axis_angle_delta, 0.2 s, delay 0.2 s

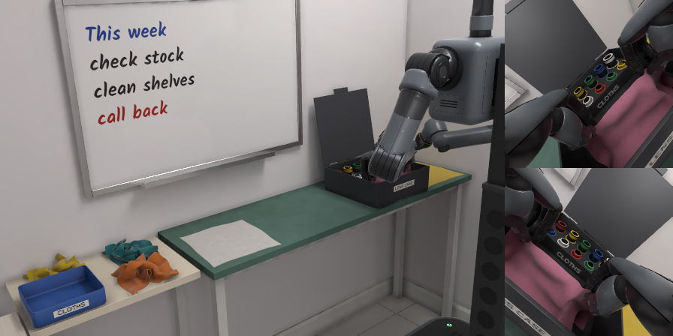R 400 -116 89, 9 0 -100, 99 8 9, 0, tips 17 47 119, 25 59 125, 6 58 125, -13 51 120. L 415 49 90, 9 -1 -100, -97 23 -9, 0, tips 19 -42 122, 24 -56 126, 6 -49 125, -13 -48 121. Base. Camera -835 1476 740, 78 -54 -30, -58 -81 -5

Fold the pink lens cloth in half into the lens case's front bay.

right position: -1.4 -0.4 2.9; rotation: 0.00 0.83 0.56 3.0; thumb: 0.4 2.3 -1.2; index: -0.2 -2.3 -1.0; middle: 0.0 -1.3 -0.6; ring: 0.0 0.1 0.0
left position: -2.0 -0.4 3.0; rotation: 0.06 0.82 0.56 2.7; thumb: 0.3 -3.1 -1.7; index: -0.2 2.5 -1.2; middle: 0.0 1.2 -0.7; ring: 0.0 0.0 0.0
base: 0.0 0.0 0.0
